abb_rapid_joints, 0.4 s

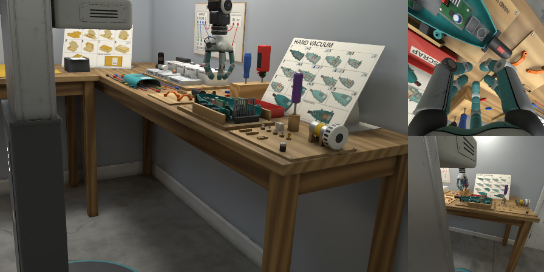R joints -16 46 100 -2 34 -56, 580 142 971, 0 -2 -100, 28 96 -2, 34, tips 0 -25 146, 24 -8 147, 15 21 147, -15 20 147, -24 -8 147. Torso joints 856. Base. Camera -221 -1229 1179, 46 84 -27, 88 -47 4
MoveAbsJ [-15.8,46.4,99.9,-2.3,34.1,-56.1], vmax, fine, tool0;
g_MoveTo 34.1;
Set_thumb [0.0,-24.9,146.3];
Set_index [23.8,-7.7,146.6];
Set_middle [14.9,20.6,146.5];
Set_ring [-14.9,19.9,146.7];
Set_little [-23.8,-7.9,146.6];
Set_torso [855.7];
Set_base [0.0,0.0,0.0];

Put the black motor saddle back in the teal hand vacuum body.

MoveAbsJ [-23.1,55.0,83.6,-6.6,43.2,-35.5], vmax, fine, tool0;
g_MoveTo 34.5;
Set_thumb [0.0,-24.8,146.3];
Set_index [24.0,-7.8,146.8];
Set_middle [14.4,20.9,146.4];
Set_ring [-14.3,19.5,146.4];
Set_little [-23.4,-7.8,146.1];
Set_base [-0.1,-0.1,0.0];
